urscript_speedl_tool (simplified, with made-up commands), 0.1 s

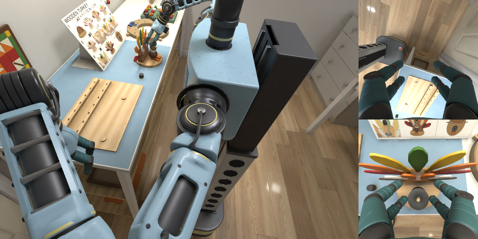R -120 557 1074, -47 88 8, 14 -1 99, 61, tips 19 -39 131, 19 38 131, -19 31 132, -19 -31 131. L -218 430 212, 0 100 0, -98 0 -21, 58, tips 19 37 131, 19 -37 131, -19 -37 131, -19 36 131. Base. Camera 1468, 6 75 65, 100 -8 0

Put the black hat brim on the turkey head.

right: speedl(in_tool([0.019, -0.031, -0.092, 0.00, -0.07, 0.05]), a=5)
right: rq_move(120)
right: set_thumb([0.000, 0.000, 0.000])
right: set_index([0.000, 0.000, 0.000])
right: set_middle([0.000, 0.036, 0.000])
right: set_ring([0.000, -0.037, 0.001])
left: speedl(in_tool([0.000, 0.000, 0.000, 0.00, 0.00, 0.00]), a=5)
left: rq_move(123)
left: set_thumb([0.000, 0.000, 0.000])
left: set_index([0.000, 0.000, 0.000])
left: set_middle([0.000, 0.000, 0.000])
left: set_ring([0.000, 0.000, 0.000])
set_base([0.000, 0.000, 0.00])
